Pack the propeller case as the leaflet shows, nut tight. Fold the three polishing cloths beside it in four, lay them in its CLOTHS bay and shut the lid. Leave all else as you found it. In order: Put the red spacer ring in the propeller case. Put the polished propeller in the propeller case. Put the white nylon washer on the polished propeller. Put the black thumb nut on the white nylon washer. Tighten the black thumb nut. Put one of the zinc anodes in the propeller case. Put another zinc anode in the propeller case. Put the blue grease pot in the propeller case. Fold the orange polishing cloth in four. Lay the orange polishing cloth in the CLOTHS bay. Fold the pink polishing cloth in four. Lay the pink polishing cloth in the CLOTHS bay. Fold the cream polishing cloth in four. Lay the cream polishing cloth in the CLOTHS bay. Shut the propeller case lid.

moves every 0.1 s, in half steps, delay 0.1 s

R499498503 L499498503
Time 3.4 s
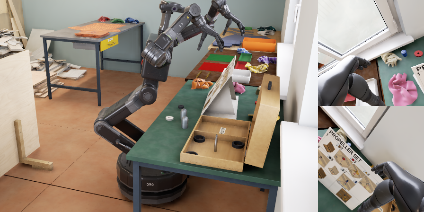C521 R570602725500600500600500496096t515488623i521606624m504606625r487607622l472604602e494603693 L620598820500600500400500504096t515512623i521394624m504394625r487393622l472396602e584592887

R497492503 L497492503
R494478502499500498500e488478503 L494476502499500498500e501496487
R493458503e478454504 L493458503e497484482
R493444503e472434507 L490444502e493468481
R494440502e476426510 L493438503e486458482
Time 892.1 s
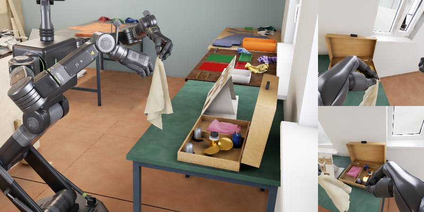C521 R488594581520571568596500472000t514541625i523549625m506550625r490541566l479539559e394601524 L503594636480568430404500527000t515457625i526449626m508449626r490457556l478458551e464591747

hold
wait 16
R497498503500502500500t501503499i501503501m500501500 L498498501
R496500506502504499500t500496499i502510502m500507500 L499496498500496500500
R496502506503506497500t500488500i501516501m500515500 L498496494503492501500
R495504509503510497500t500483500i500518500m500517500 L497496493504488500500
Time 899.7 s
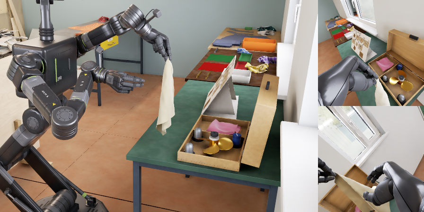C521 R481611603595518524524500403030t515524625i523570626m506569625r490541566l479539559e415636548 L509589610536591477445500417000t516457625i526449626m508451626r490457556l478458551e457563674

hold
hold
hold
hold
hold
hold
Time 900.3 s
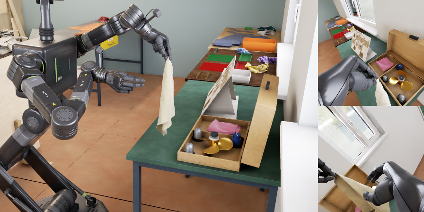C521 R481611603595518524524500403030t515524625i523570626m506569625r490541566l479539559e415636548 L509589610535591477445500417000t516457625i526449626m508451626r490457556l478458551e457563674

hold
hold
hold
hold
hold
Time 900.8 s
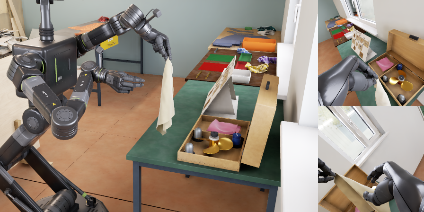C521 R481611603595518524524500403030t515524625i523570626m506569625r490541566l479539559e415636548 L509589610535591477445500417000t516457625i526449626m508451626r490457556l478458551e457563674

hold
hold
hold
hold
hold
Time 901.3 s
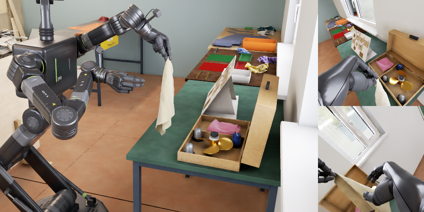C521 R481611603595518524524500403030t515524625i523570626m506569625r490541566l479539559e415636548 L509589610535591477445500417000t516457625i526449626m508451626r490457556l478458551e457563674

hold
hold
hold
hold
hold
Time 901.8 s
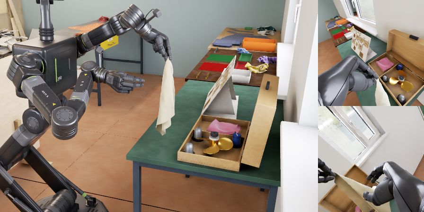C521 R481611603595518524524500403030t515524625i523570626m506569625r490541566l479539559e415636548 L509589610535591477445500417000t516457625i526449626m508451626r490457556l478458551e457563674

hold
hold
hold
hold
hold
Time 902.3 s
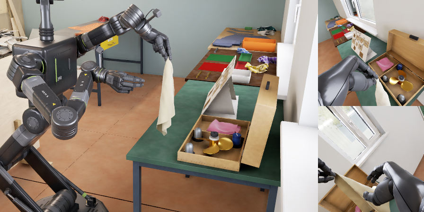C521 R481611603595518524524500403030t515524625i523570626m506569625r490541566l479539559e415636548 L509589610535591477445500417000t516457625i526449626m508451626r490457556l478458551e457563674

hold
hold
hold
hold
hold
hold
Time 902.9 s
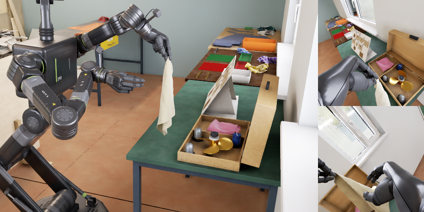C521 R481611603595518524524500403030t515524625i523570626m506569625r490541566l479539559e415636548 L509589610535591477445500417000t516457625i526449626m508451626r490457556l478458551e457563674

hold
hold
hold
hold
hold
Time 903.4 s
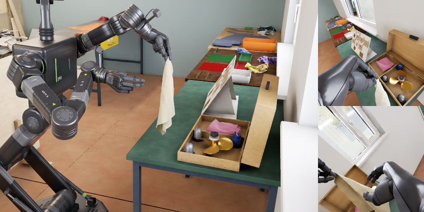C521 R481611603595518524524500403030t515524625i523570626m506569625r490541566l479539559e415636548 L509589610535591477445500417000t516457625i526449626m508451626r490457556l478458551e457563674

hold
hold
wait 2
R499500503t500497500i500502500m500503500
R499504503t500492500i500508500m500509500
R499508503500498500500t500487500i500513500m500514500
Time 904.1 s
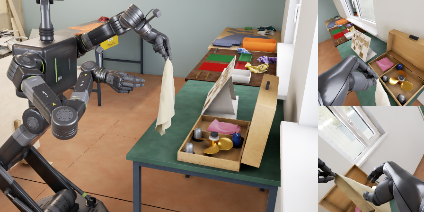C521 R481611603595518524525500403031t515524625i523570626m506570625r490541566l479539559e415636548 L509589610535591477445500417000t516457625i526449626m508451626r490457556l478458551e457563674

R499510503t500483500i500517500m500517500e488516498
R499510503500496500500t500482499i500518499m500517499e488518498
R499512503e488518498
R499510503m500506500e488514498
R499510503500498500500i500502500e487512501
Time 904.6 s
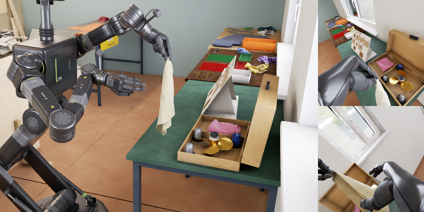C521 R481614603595518526526500404075t515502624i523593625m506592625r490541566l479539559e413639548 L509589610535591477445500417000t516457625i526449626m508451626r490457556l478458551e457564674

R499510503e487514499
R499510503498498501500e488514498 L500500504
R499510503498498501500e488514498
R498510501e488514498
R499510503500498500500e487512499
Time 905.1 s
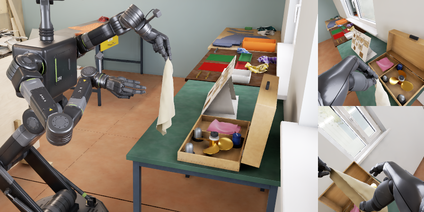C521 R482618603594519527528500404080t515499624i523595625m506594625r490541566l479539559e410643548 L509589610535591477445500417000t516457625i526449626m508451626r490457556l478458551e457563674

R499510503e487512499
R499510503500498500500e487512499
R499510503500498500500e487514499
R499510503500496500500e487514499
R499510503e488512498
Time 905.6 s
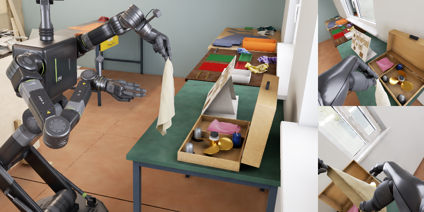C521 R482621603594519529530500404080t515499624i523595625m506594625r490541566l479539559e407646548 L509589610535591477445500417000t516457625i526449626m508451626r490457556l478458551e457563674

R499512503499498503500e487512501
R499510503e489510500
R499510503500498500500e487512501
R499510503500498500500e487512499
R500508500500498500500e487512499
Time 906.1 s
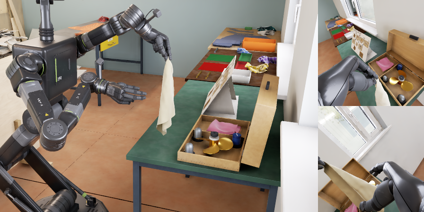C521 R482624603593520531531500405080t515499624i523595625m506594625r490541566l479539559e404649548 L509589610535591477445500417000t516457625i526449626m508451626r490457556l478458551e457563674

R500510500498498501500e487510499
R499512503e487510499
R499510503500498500500e488506498
R499510503
R499510503500496500500
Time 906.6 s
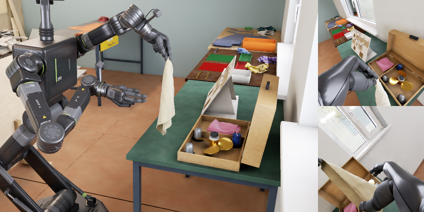C521 R482626603593520532533500406080t515499624i523595625m506594625r490541566l479539559e401651548 L509589610536591477445500417000t516457625i526449626m508451626r490457556l478458551e457563674

R499508503
R499510503
R499510503498498501500
R499510503
R499510503501498502500
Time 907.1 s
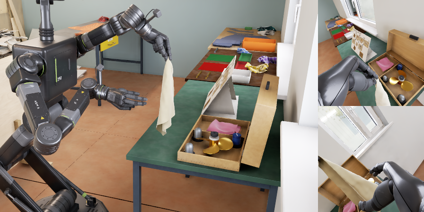C521 R482630603592521534535500406080t515499624i523595625m506594625r490541566l479539559e399652547 L509589610535591477445500417000t516457625i526449626m508451626r490457556l478458551e457563674

R499510503501498502500
R499510503
R499510503498498501500
R499510503
R498510501500498500500
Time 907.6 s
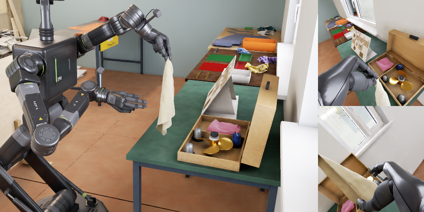C521 R482633603591522536536500407080t515499624i523595625m506594625r490541566l479539559e397653546 L509589610535591477445500417000t516457625i526449626m508451626r490457556l478458551e457563674

R498510501500498500500
R501510502500496500500
R501510502
R499510503
R499510503500498500500e495496493
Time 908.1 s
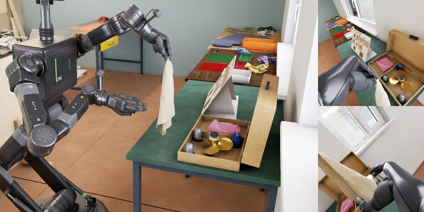C521 R482636603590522538539500408080t515499624i523595625m506594625r490541566l479539559e394653545 L509589610535591477445500417000t516457625i526449626m508451626r490457556l478458551e457563674

R499510503
R498510501498498501500
R499510503
R499510503498498501500
R499510503500498500500
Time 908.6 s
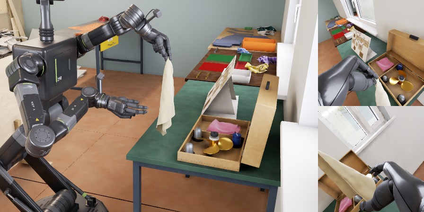C521 R482639603589523539540500408080t515499624i523595625m506594625r490541566l479539559e393653544 L509589610535591477445500417000t516457625i526449626m508451626r490457556l478458551e457563674

R498510501501498502500
R501510502501498502500
R501508502500496500500
R499510503
R499510503
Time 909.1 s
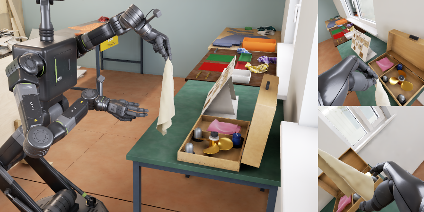C521 R483642603588523541542500409080t515499624i523595625m506594625r490541566l479539559e391653543 L509589610535591477445500417000t516457625i526449626m508451626r490457556l478458551e457563674

R499510503498498501500
R499510503
R498510501
R499510503501498502500
R501510502
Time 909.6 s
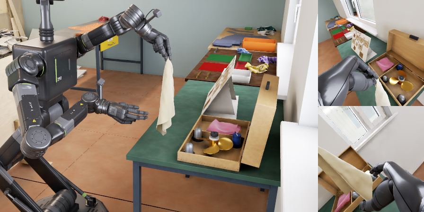C521 R483646603588524542543500410080t515499624i523595625m506594625r490541566l479539559e389654543 L509589610535591477445500417000t516457625i526449626m508451626r490457556l478458551e457563674

R501510502500498500500
R499510503500498500500
R499510503500496500500e487506501
R499510503e486508503
R499510503498498501500e488508503
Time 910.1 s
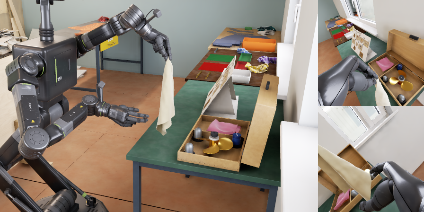C521 R483649603587524544545500411080t515499624i523595625m506594625r490541566l479539559e387654543 L509589610535591477445500417000t516457625i526449626m508451626r490457556l478458551e457563674

R499510503e491506504
R501510502500498500500e492506501
R501508502500498500500
R499510503
R499510503500498500500
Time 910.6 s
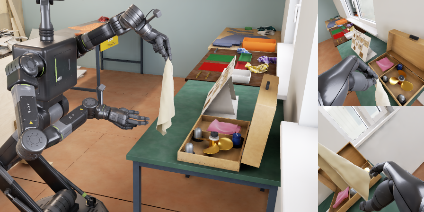C521 R483652603586525545547500412080t515499624i523595625m506594625r490541566l479539559e385656543 L509589610535591477445500417000t516457625i526449626m508451626r490457556l478458551e457564674

R501510504500498500500
R501510504
R501510504e494508507
R501510504500498500500e490510508
R503508503e492510507
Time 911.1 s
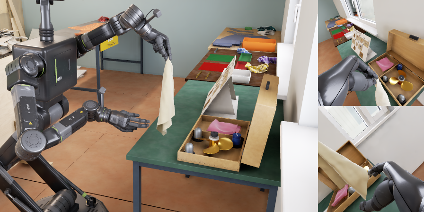C521 R484655603585525546547500412080t515499624i523595625m506594625r490541566l479539559e383657544 L509589610535591477445500417000t516457625i526449626m508451626r490457556l478458551e457563674

R501508504e494508507
R502510506498498501500e494508507
R504510505e494508507
R504510505
R504506505
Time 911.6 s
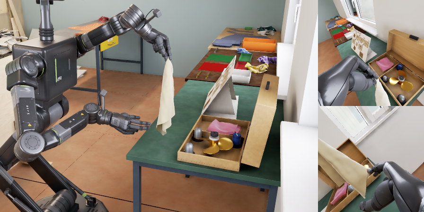C521 R485658604584525547549500413080t515499624i523595625m506594625r490541566l479539559e382659546 L509589610535591477445500417000t516457625i526449626m508451626r490457556l478458551e457563674

R504508505
R504508505
R504508505
R504508505
R504508505e495510510
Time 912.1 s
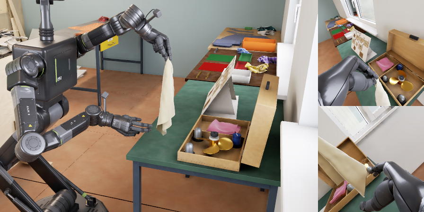C521 R486660604584525547549500413080t515499624i523595625m506594625r490541566l479539559e382661547 L509589610535591477445500417000t516457625i526449626m508451626r490457556l478458551e457563674

R505508507e494514513
R505508507e494514513
R505510507e496512512
R504508505e495508510
R504508505
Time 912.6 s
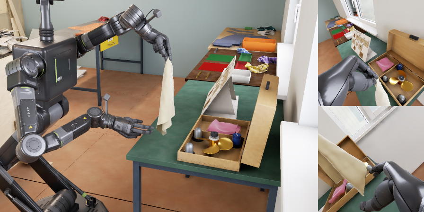C521 R487663605584525547549500413080t515499624i523595625m506594625r490541566l479539559e381663550 L509589610535591477445500417000t516457625i526449626m508451626r490457556l478458551e457563674

R504508505
R504508505
R505508507
R505508507
R504506505
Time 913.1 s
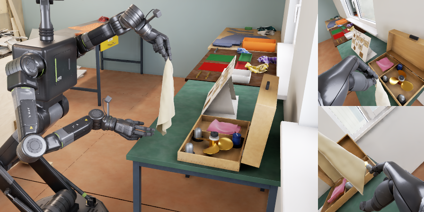C521 R489666606584525547549500413080t515499624i523595625m506594625r490541566l479539559e381665552 L509589610535591477445500417000t516457625i526449626m508451626r490457556l478458551e457563674

R501502504
hold
R499498503
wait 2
R501498504
R505500507
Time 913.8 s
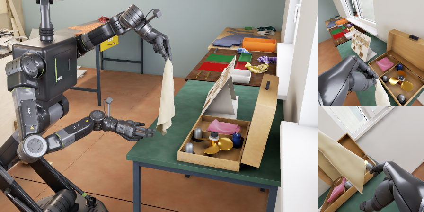C521 R490667606584525547549500413080t515499624i523595625m506594625r490541566l479539559e381665553 L509589610535591477445500417000t516457625i526449626m508451626r490457556l478458551e457563674

R509500507
R509500507
R509500507
R509500507
R509500507
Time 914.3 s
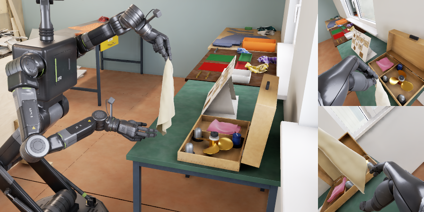C521 R492668608584525547549500413080t515499624i523595625m506594625r490541566l479539559e383666554 L509589610535591477445500417000t516457625i526449626m508451626r490457556l478458551e457563674

R509500507
R510500509
R510500509
R509500507
R509500507
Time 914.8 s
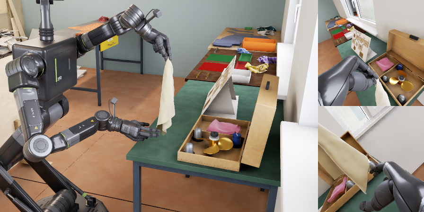C521 R495668609584525547549500413080t515499624i523595625m506594625r490541566l479539559e385667556 L509589610535591477445500417000t516457625i526449626m508451626r490457556l478458551e457563674

R509500507
R510500509
R509500507
R509502507e513498501
R509502507
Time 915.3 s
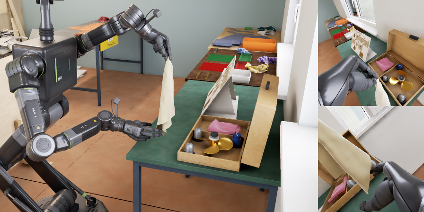C521 R498669610584525547549500413080t515499624i523595625m506594625r490541566l479539559e387667558 L509589610535591477445500417000t516457625i526449626m508451626r490457556l478458551e457563674

R509500507
R510498509
R509500507
R509502507
R509500507
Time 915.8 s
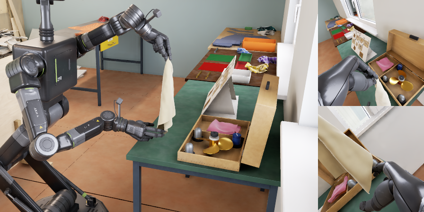C521 R500670612584525547549500413080t515499624i523595625m506594625r490541566l479539559e390667560 L509589610535591477445500417000t516457625i526449626m508451626r490457556l478458551e457563674

R510500509
R509500507
R509500507
R507500508
R505500507
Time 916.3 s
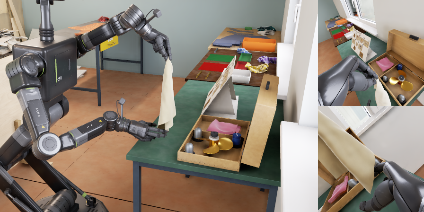C521 R503670613584525547549500413080t515499624i523595625m506594625r490541566l479539559e392667562 L509589610535591477445500417000t516457625i526449626m508451626r490457556l478458551e457563674

hold
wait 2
Rt500507500i500495500m500495500
hold
Rt500507500i500495500m500495500
Rt500506500i500495500m500495500
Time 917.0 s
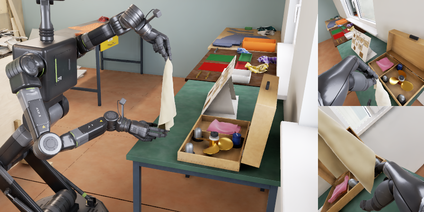C521 R504670614584525547549500413071t515504624i523591625m506590625r490541566l479539559e393668562 L509589610535591477445500417000t516457625i526449626m508451626r490457556l478458551e457563674

Rt500506500i500495500m500495500
Rt500505500i500495500m500495500
Rt500505500i500495500m500495500
Rt500504500i500495500m500495500
Rt500504500i500495500m500495500
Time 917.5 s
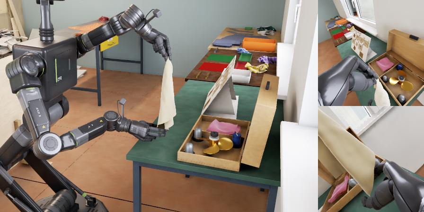C521 R504670614584525547549500413057t515512624i523584625m506583625r490541566l479539559e393667562 L509589610535591477445500417000t516457625i526449626m508451626r490457556l478458551e457563674

Rt500504500i500495500m500495500
Rt500504500i500495500m500495500
Ri500495500m500495500
Rt500503500i500495500m500495500
Rt500503500i500495500m500495500
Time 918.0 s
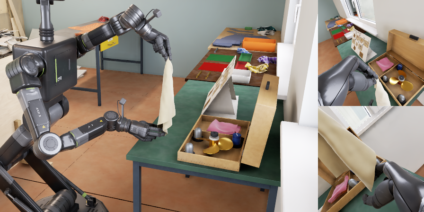C521 R504670614584525547549500413044t515517624i523577625m506576626r490541566l479539559e393667562 L509589610535591477445500417000t516457625i526449626m508451626r490457556l478458551e457563674

Rt500504500i500495500m500495500
Ri500495500m500495500
Rt500504500i500495500m500495500
Ri500495500m500495500
Rt500504500i500495500m500494500
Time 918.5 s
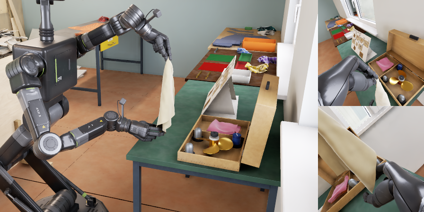C521 R504670614584525547549500413031t515522624i523568625m506568626r490541566l479539559e393667562 L509589610535591477445500417000t516457625i526449626m508451626r490457556l478458551e457563674

Rt500504500i500495500m500494500
Rt500504500i500495500m500494500
Rt500504500i500495500m500494500
Rt500504500i500495500m500494500
Rt500504500i500495500m500494500
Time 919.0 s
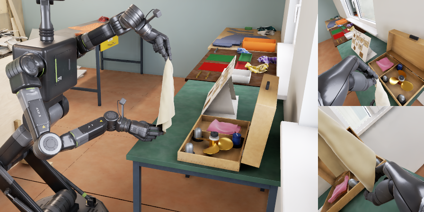C521 R504670614584525547549500413019t515527624i523562625m506560626r490541566l479539559e393667562 L509589610535591477445500417000t516457625i526449626m508451626r490457556l478458551e457563674

Rt500504500i500495500m500494500
Rt500504500i500495500m500494500
Rt500504500i500494500m500494499
Rt500505500i500494499m500494499
Rt500505500i500494499
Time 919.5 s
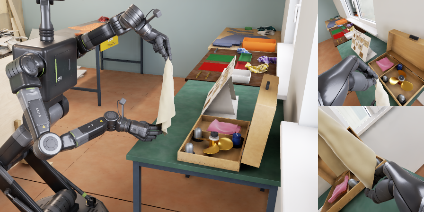C521 R504670614584525547549500413004t515533624i524554626m506550626r490541566l479539559e393667562 L509589610535591477445500417000t516457625i526449626m508451626r490457556l478458551e457563674

Rt500505500i500495499m500498500
Rt500506500
Rt500507499
Rt500505499
Rt501510497i498495498m499494497l500500499
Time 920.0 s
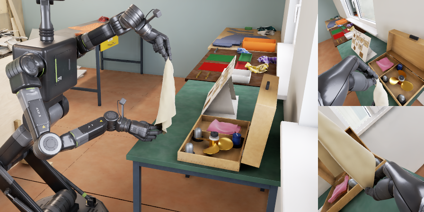C521 R504670614584525547549500413000t515536625i524548625m507549626r490541566l479539559e393667562 L509589610535591477445500417000t516457625i526449626m508451626r490457556l478458551e457563674

Rt502516495i497493497m499492496r500500497l500500497
Rt502519494i497492497m499491495
hold
Rr499500497l501501498
Rl501501498
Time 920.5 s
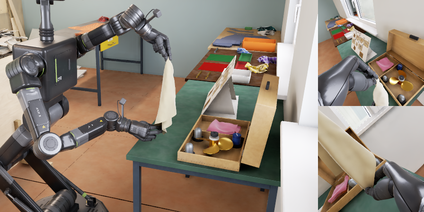C521 R504670614584525547549500413000t514536625i524547625m508548626r491540563l479539557e393667562 L509589610535591477445500417000t516457625i526449626m508451626r490457556l478458551e457563674

Rr500500497l501501498
Rr500501497l500500498
Rl500500498
Rr500501497l500500498
Rl500501498
